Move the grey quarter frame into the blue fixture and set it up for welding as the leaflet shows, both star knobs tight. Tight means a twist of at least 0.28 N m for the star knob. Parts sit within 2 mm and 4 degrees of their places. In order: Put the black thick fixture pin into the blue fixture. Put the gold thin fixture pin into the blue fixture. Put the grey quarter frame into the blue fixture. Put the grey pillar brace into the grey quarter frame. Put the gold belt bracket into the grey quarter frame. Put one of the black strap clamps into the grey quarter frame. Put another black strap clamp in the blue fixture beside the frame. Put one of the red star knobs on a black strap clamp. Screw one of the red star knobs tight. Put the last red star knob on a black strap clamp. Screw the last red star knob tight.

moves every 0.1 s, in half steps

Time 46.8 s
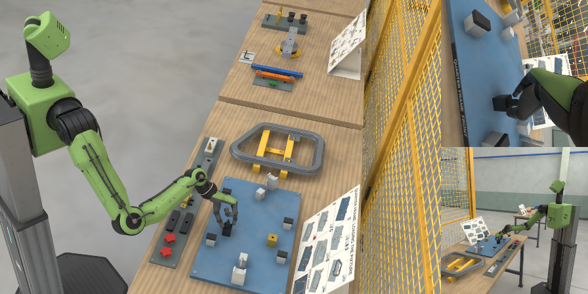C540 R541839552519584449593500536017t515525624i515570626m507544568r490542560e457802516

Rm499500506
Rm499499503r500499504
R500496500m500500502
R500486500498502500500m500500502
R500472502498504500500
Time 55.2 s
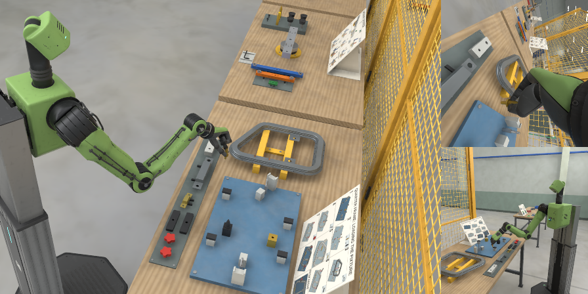C540 R538817627551583477542499591002t515533624i517555626m506545563r489543556e458809573

R514496458498510500500r501500502
R506498481498504500500m500500502
Rr500499502
hold
hold
hold
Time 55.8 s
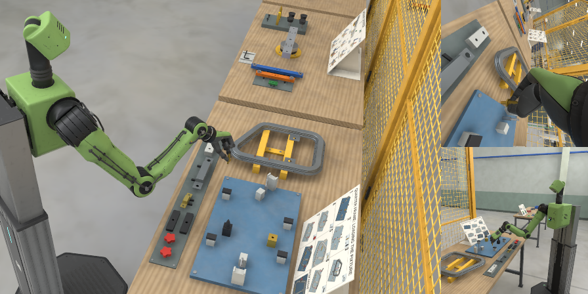C540 R540816621550583474547500588002t515533624i516555626m506545565r490542558e459809569

R500498500
hold
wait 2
B503500500
B512500498
B525500495
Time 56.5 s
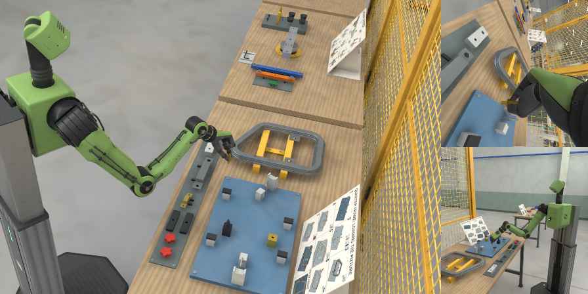C540 R541816621550582474547500588002t515533624i516555626m506545565r490542559e461809570

B538500492
B549500490
B557499488
B562499487
B564499488
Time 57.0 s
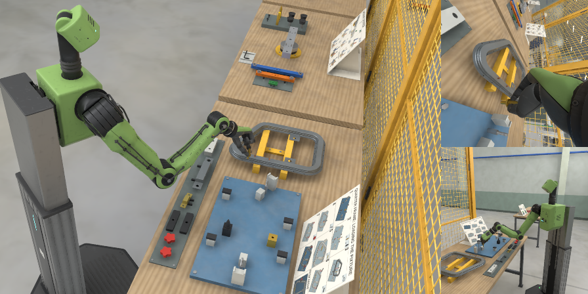C540 R564816632549582472550500587002t515533624i516555626m506545565r490542559e481809583

B564499488
B560499488
B554499490
B544500492
B533500494
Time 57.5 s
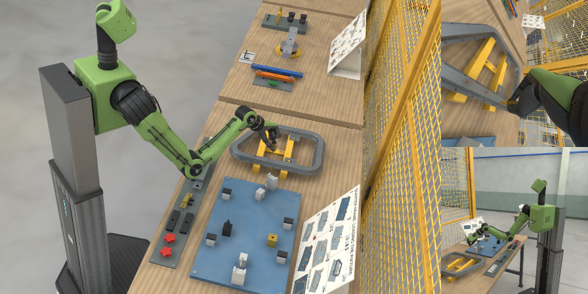C540 R590817643547583470554500584002t515533624i516555626m506545565r490542559e504809598

B520500496
B508500496
B501500490
B499500476
R499498496 B499500461
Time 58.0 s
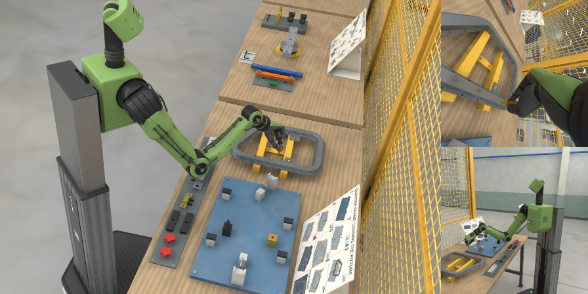C540 R594816640547582468557500582002t515533624i516555626m506545565r490542559e508809598

B500500448
B500500438
R500500498 B500500430
R498500498500502500500 B500500426
B500500425
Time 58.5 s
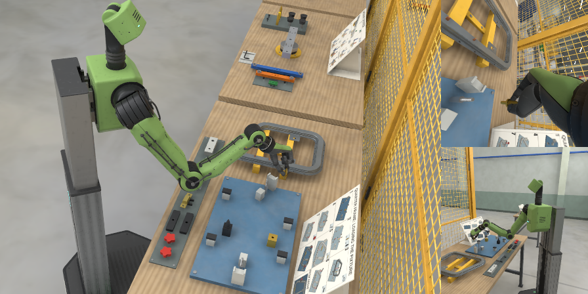C540 R596816599538583458574500567002t515533624i516555626m506545565r490542559e502809578

R500500500500500500500 B500500428
B500500434
B500500443
B500500454
R501498502 B500500467
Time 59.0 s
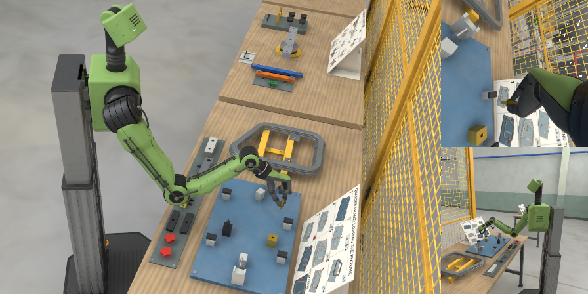C540 R588816560527583451588500548002t515533624i516555626m506545565r490542559e492809561

B500500482
R501500504
hold
hold
hold
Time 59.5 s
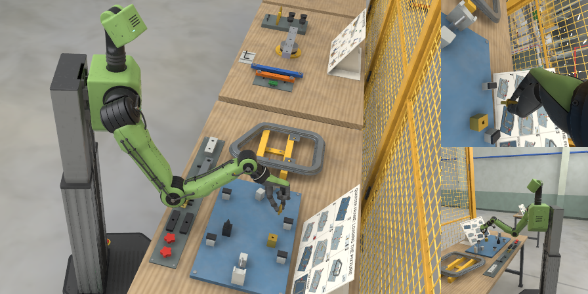C540 R587816556526583450589500546002t515533624i516555626m506545565r490542559e491809559

hold
R494504479498504501500
R488512459496508501500
R485534446494510502500
R485554446496510501500
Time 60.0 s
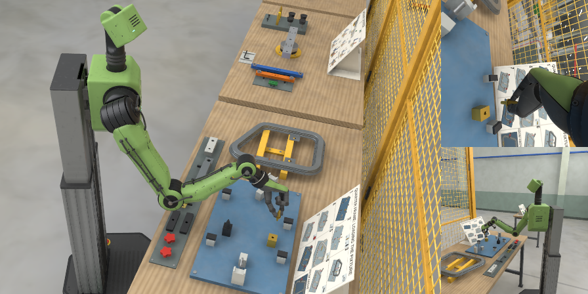C540 R585820548522582447591502541002t515533624i516555626m506545565r490542559e488810554

R488560464
R492550486
R497530497
R499512498
hold
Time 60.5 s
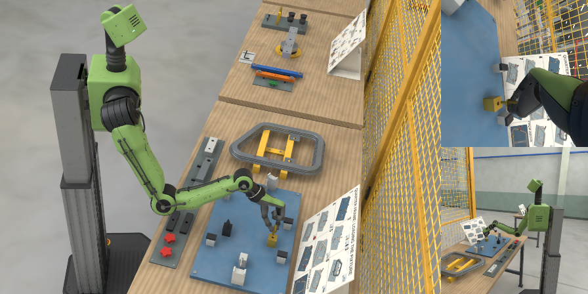C540 R583830543521581446592502539002t515533624i516555626m506545565r490542559e483812551

hold
hold
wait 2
R500508500498498501500
R499516498499498503500
R497518499499498503500
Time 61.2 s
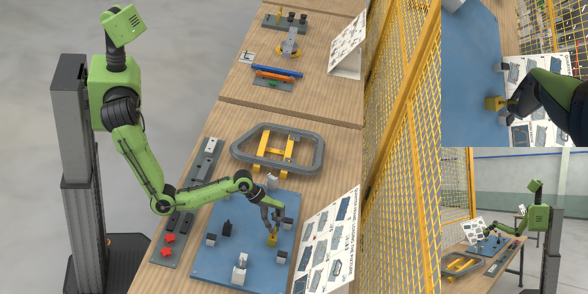C540 R583832543521581445592504540002t515533624i516555626m506545565r490542559e483812551

R498514501
R501510502
hold
R500500500
hold
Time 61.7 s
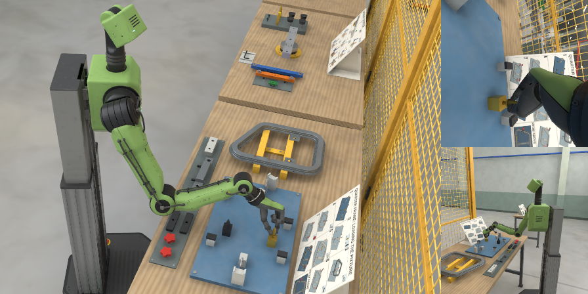C540 R583834543521581445591504540002t516533624i516556626m506545565r490542559e482812552

hold
hold
hold
R497498499
hold
hold
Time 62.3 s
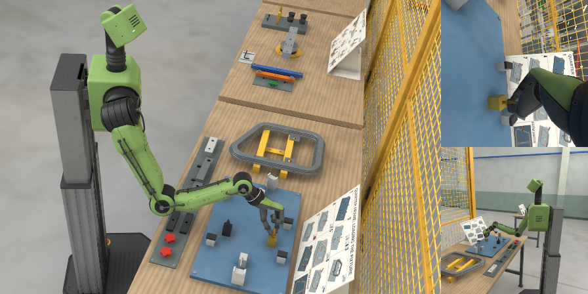C540 R583834543521581445591504540002t516533624i516556626m506545565r490542559e482812551

R500500500
hold
R500504500
R499512498
R497518499
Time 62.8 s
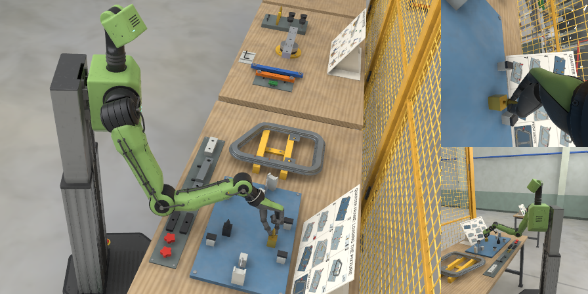C540 R583835543521581445591504540002t516533624i516556626m506545565r490542559e482812551

R498520501500498500500
R498518501
hold
Rt501508498i501492497
Rt501509498i501490497r500501499
Rt502510497i502489496m500500499r500501498
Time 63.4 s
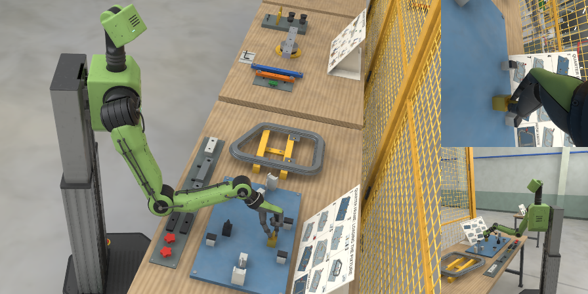C540 R583838543521581445591504541001t516535624i516556626m506545565r489543558e481813552

Rt501505499i501494499r500500499
Rt500499500i501500500m500500501r500499501
Rt500498500i500501500m500500501
Rt500497500i500502499
Rt500496500i499503499
Rt500492500i499511499m500500502r500500502
R501500502t500492500i499514499r500499504
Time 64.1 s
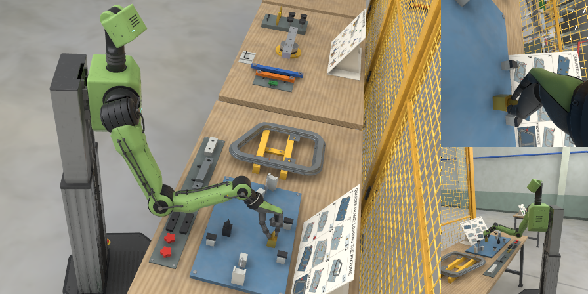C540 R582838543521581445591504541009t516529624i516562625m506545566r490542559e481813551

Rt499496500m500498505r500499505
R503498501i500504500m500499505r500499505
Ri500499500m500501503
Ri500497500m500500502
Ri500498500m500500502
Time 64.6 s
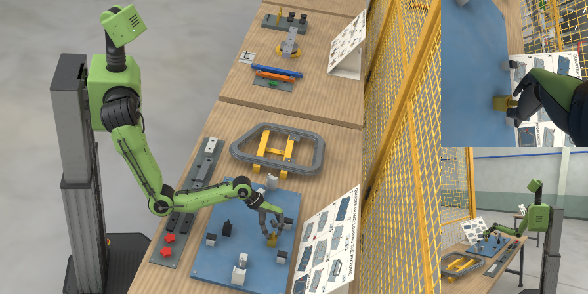C540 R583838543521581445591504541018t515525624i515571625m506544571r490540565e481813552

R500490500t500499500m500499503
R500472500
R500450500500502500500r500500501
R500430500498504501500
R507432523502502510500
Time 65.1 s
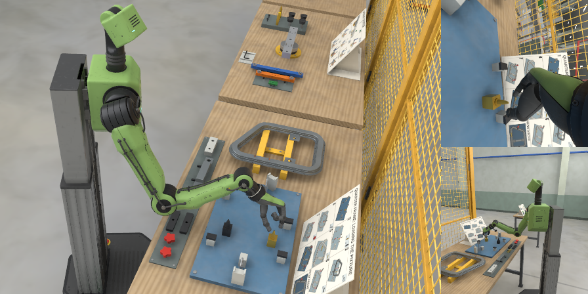C540 R583827543520581445592505540018t515524624i515570625m506543574r490540566e484811551

R516454567509496529500
R521474606515488543500
R520482626515482548500
R513484630514476546500
R508484633511470543500
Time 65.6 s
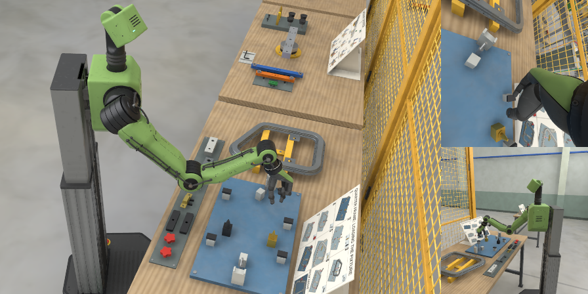C540 R586821572494589455577532555018t515524624i515570625m506543574r490540566e504799570

R501486633510464541500
R497488633507462538500
R494488614504466531500
R491490585502474521500
R490492551503486512500
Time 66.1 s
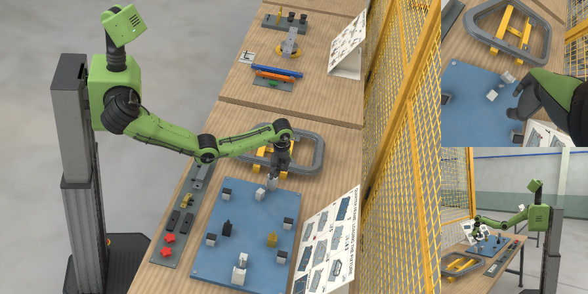C540 R584818600482588455547548574018t515524624i515570625m506543574r490540566e516782588

R493496524502494506500
hold
hold
R499502503500500500500
hold
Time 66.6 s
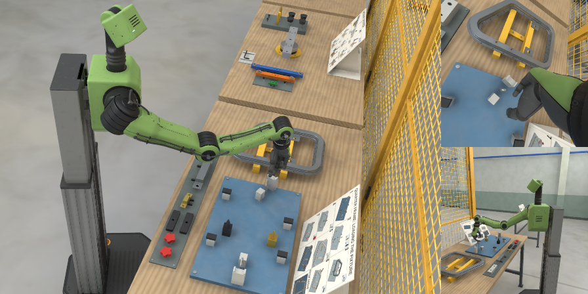C540 R584818602481587455545548575018t515524624i515570625m506543574r490540566e517780590

R500500500
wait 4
Rt500497501i500505501m500500504r500500501
Rt500486502i500514502m499502519r500498513
Rt500474501i501527500m497522541r499507537
Rt501470498i504527498m497555544r498544552
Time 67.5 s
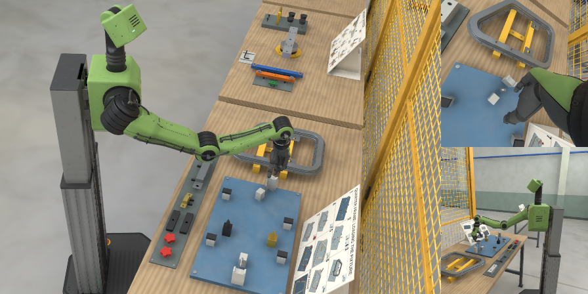C540 R584818602481587455545548575053t515505626i516591627m504554608r489541594e517780590

Rt501477497i505519498m497553529r498561540
Ri504509499m501535508r499551516
Ri502504499m501517500r500529500
Rr500513498
hold
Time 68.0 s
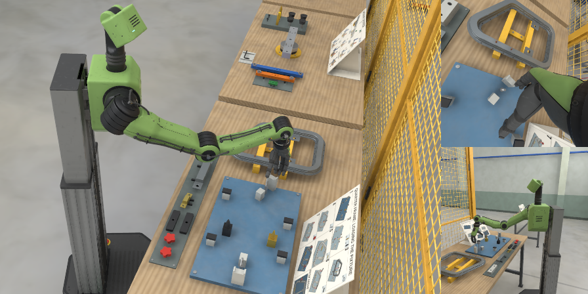C540 R584818602481587455545548575096t515487623i520603625m504605626r487606622e517780590

B503500510
B508500527
R501500504 B514501546
R505502507 B517501558
B519501563
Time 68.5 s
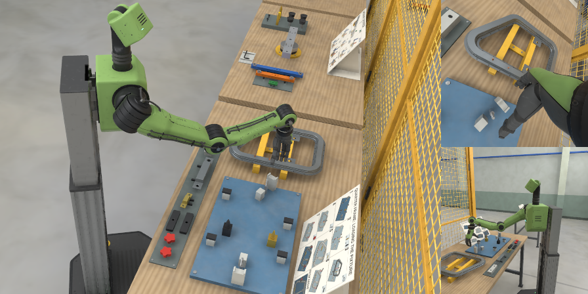C540 R590818626487587453534548581096t515487623i520603625m504606625r487607622e524780602

B518501560
B515501551
B510500536
B505500516
R498498496
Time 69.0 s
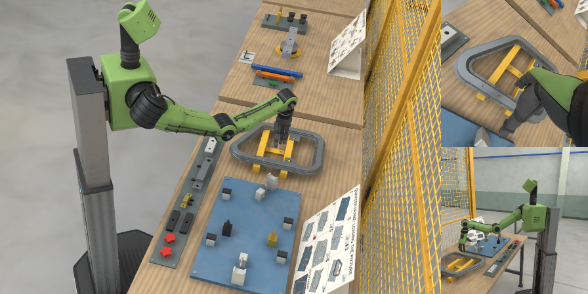C540 R592818649494587452523548585096t515487623i521603625m504606625r487607622e531780619

R497498494
hold
hold
hold
R500508498t500507502i500494501m500493500r500492500
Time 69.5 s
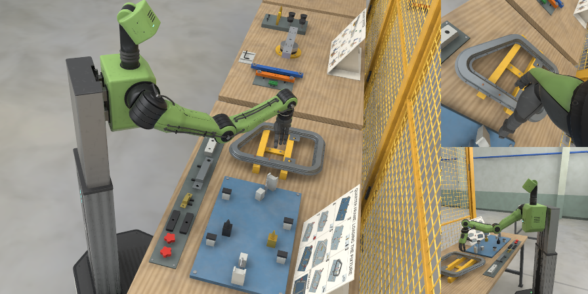C540 R592818648494587452523548584096t515488623i520603625m504606625r487607622e531780618

R499516494t500512502i500489501m500488500r500488500
R500530496t499513501i501491500m500488500r500489500
R500542500t499510500i501495498m500495500r500496500
R500548500t500502500i500501499m500495500r500495500
R500546500m500499500
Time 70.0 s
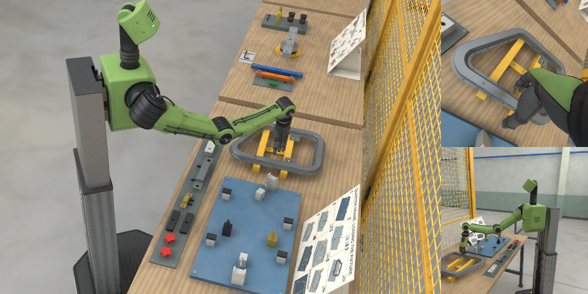C540 R592827647494587452523548584075t515502625i521592626m504592625r488593622e530783617

R500536500t500506500i500498500m500497500
R498524498t500501500i500498500
R498512500t500505500i500497500m500497500
Rt501514499i500491500m500495499
Rt500502500i500498500m500499500
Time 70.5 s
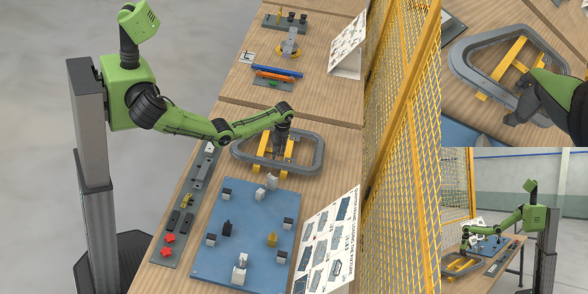C540 R592832647494587452523548584059t516512625i521585626m504587625r488591622e529784617

R500500500t500495500i500503500m500502500
Rt499491500
hold
hold
R498516500
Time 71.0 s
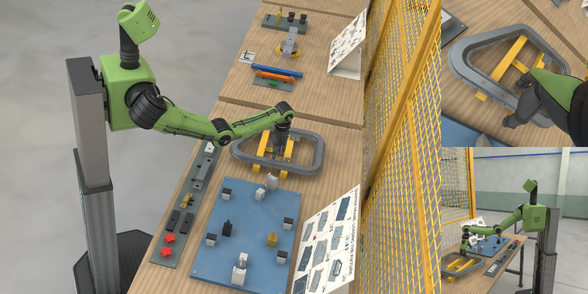C540 R592832647494587452523548585071t515504625i521590626m504590625r488591622e529784617

R496532502
R496542502
R498542502
R500540500
R500534500500502498500
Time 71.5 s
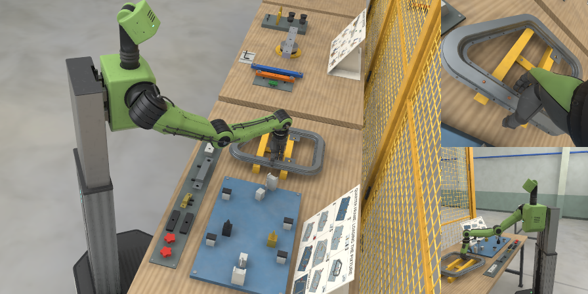C540 R591843647493587452523548584071t515504625i521590626m504590625r488591622e528785617

R500520500
hold
hold
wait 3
R498500500500500500500
hold
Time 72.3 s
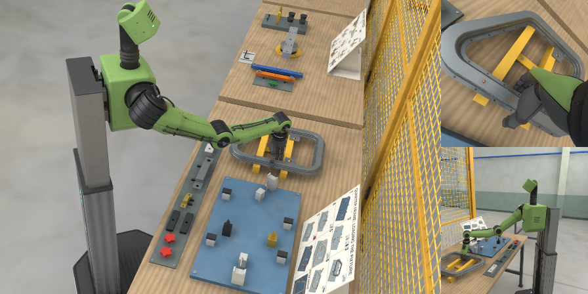C540 R591845647494588452524548584071t515504625i521590626m504590625r488591622e528786616

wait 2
Rt500507500i500493500m500492500r500492500
Rt500510500i500489500m500488500r500488500
Rt500510500i500490500m500488500r500488500
Rt500509500i500489500m500488500r500488500
Rt500509500i500488500m500488500r500488500
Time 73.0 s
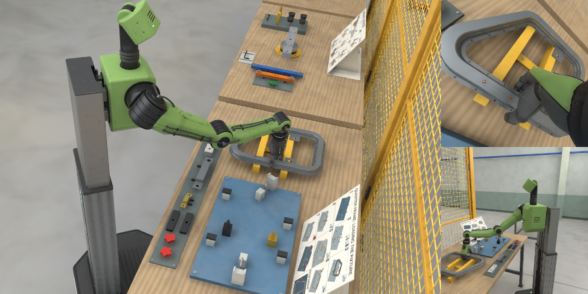C540 R591845647494588452524548584047t515515625i521578626m504576625r488577622e528786616

Rt500509500i500487500m500488500r500488500
Rt500510500i500486500m500488500r500500499
Rt500511500i500499500m500495500r500502499
Rt500512500i500501499m500495500
R500498500t501507498i500490498m500498499r500499500
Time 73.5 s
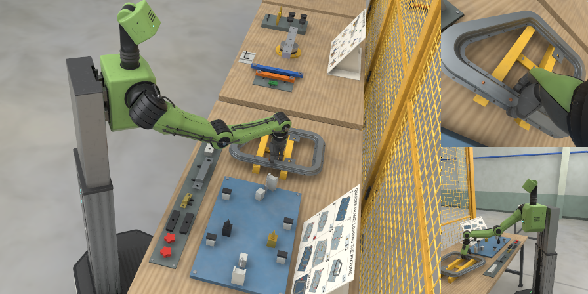C540 R591845647493587452524548584024t515527626i521569626m504563626r487573621e528786616

Rt502518493i499480495m500493497r500497500
Rt503529487i499474492m501489495r500495499
Rt504533486i499476491r500495499
Rt504535486i499477492r500496499
hold
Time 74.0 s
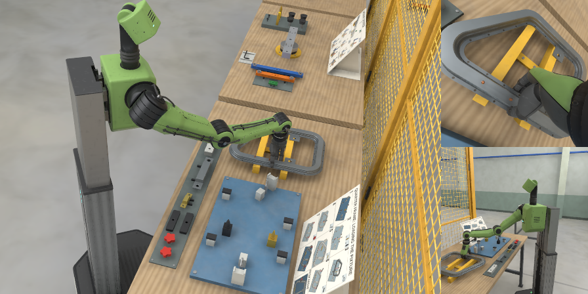C540 R592845647493587452524548584019t515527624i522563625m505559624r487569621e528786616

hold
hold
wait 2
R495492507
R493492511
R493492511
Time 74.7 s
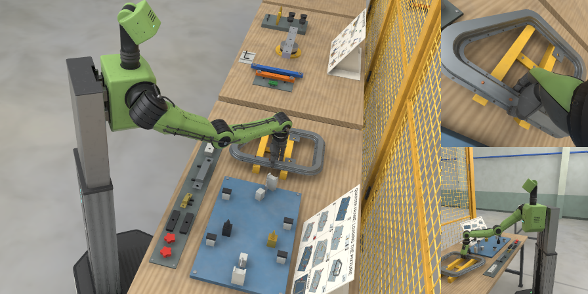C540 R592845647493587452524549584019t515527624i522564626m505559624r487569621e528785616

hold
hold
hold
R495494507t505534486r501497500
hold
hold
Rr500497499
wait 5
R497480506504504496500
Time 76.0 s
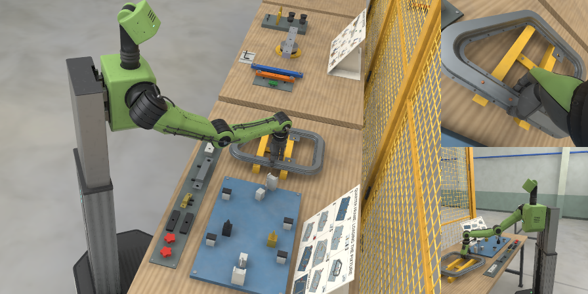C540 R592845648493587452524548584019t516527624i522564626m505559624r488568621e528785617

R497466506505510493500
R497454506507516493500
R494448505509518493500t507534486
R493432509509516491500t510533487r500493498
R489422511511514491500t512532487
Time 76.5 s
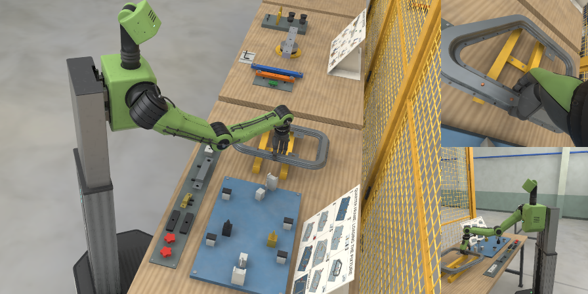C540 R593833646490589456536545582021t514528624i523566626m505562625r488572622e527788615

R487414511509512491500t513532487
R485418508507512493500
R485434494507520493500t508532487r500495498
R484458480509528493500
R481480476509530493500
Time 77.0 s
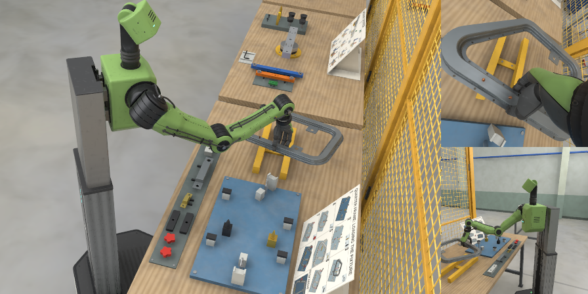C540 R591818641484590460551542575021t518528624i523567627m505561625r488570621e528788613

R486488483507524493500
R490492497507514493500
hold
hold
hold
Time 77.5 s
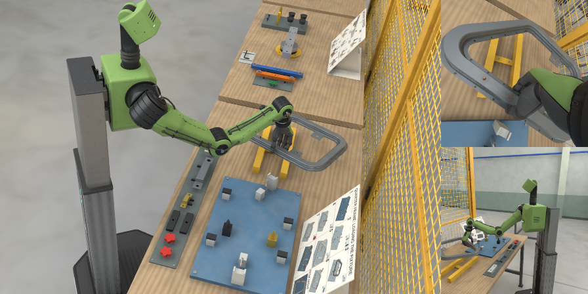C540 R590818639480591463558541570021t519528624i523567627m505561625r487570621e527791611

hold
hold
hold
hold
hold
R493494513
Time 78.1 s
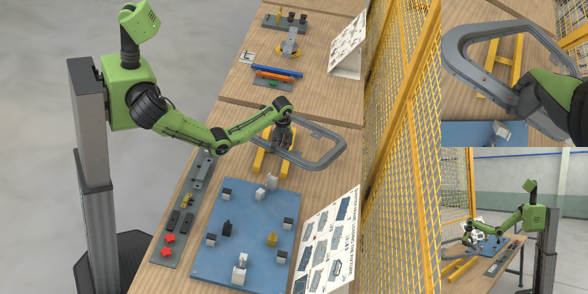C540 R590818639480591463558541570021t519528624i523567627m505561625r487570621e527791611

R492494515
hold
hold
hold
B498500499
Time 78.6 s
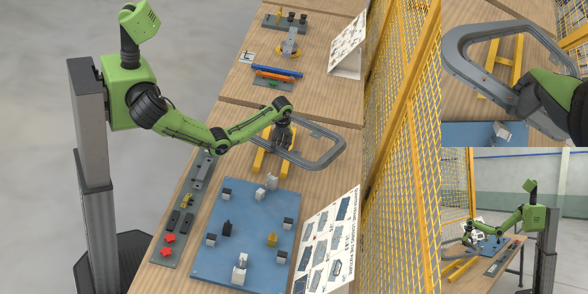C540 R590818639480591463558541571021t519528624i523567627m505561625r487570621e527791611

B489500493
B474500484
B460501475
R482486502 B449502468
B442502464
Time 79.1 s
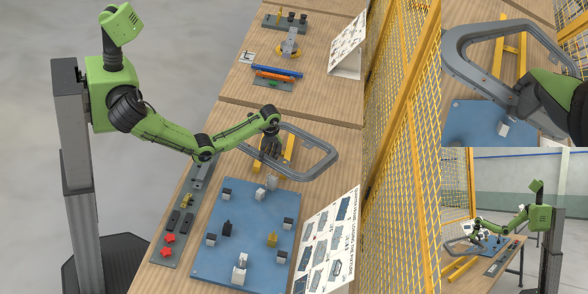C540 R577819624478591464562542567021t518528624i523567627m505561625r487571621e512791600

B439502464
R495492515506502489500 B442502465
R497492515508500488500 B448502469
R498492515507500488500 B459501476
B472501485
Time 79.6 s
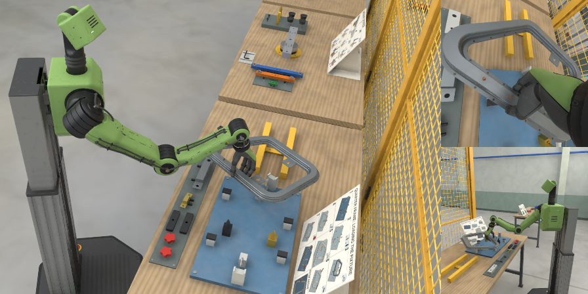C540 R547818597477592468572538558021t519528624i523567627m505561625r487570621e481792582

B487500493
hold
hold
hold
hold
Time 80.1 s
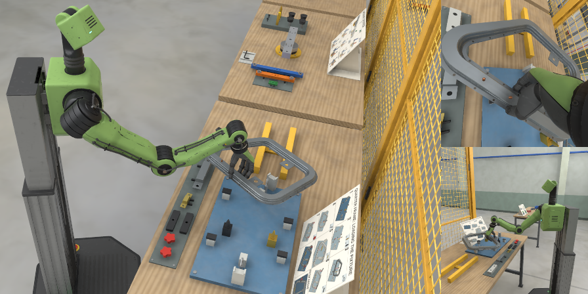C540 R547819596476592468572539558021t518528624i523567627m505561625r487570621e478792581

R491488511507500489500
hold
hold
hold
hold
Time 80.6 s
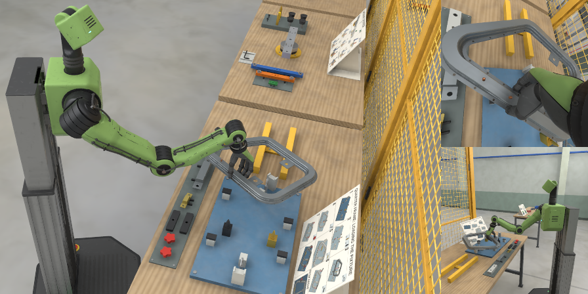C540 R547819596477592469572538558021t519528624i523567627m505561625r487570621e477793581

hold
R493492492506510492500
R492492480508520491500
R485494473510528491500
R481492472512534490500
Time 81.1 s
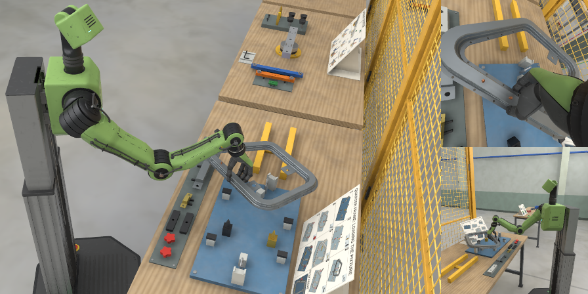C540 R545819590473593474581537546022t517528624i523567627m505561625r487571621e476795577

R479492473511538488500e485528478
R481492472511538488500e487530477
R480492471511538488500
R482490468509538489500
R480490464509538489500
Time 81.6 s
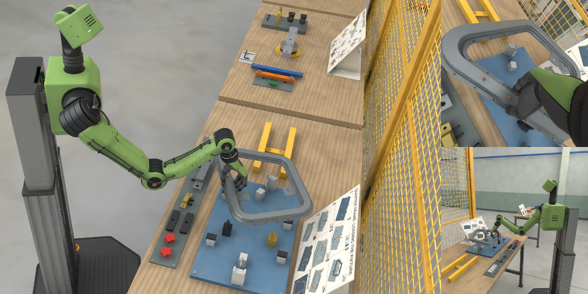C540 R540819582469594489593533516022t519528624i523567627m505561625r487570621e471800571

R479492465509536489500
R480494462507536489500e486522469
R482500462508536491500e490526469
R484518461505534496500
R489528466504530501500e490510476
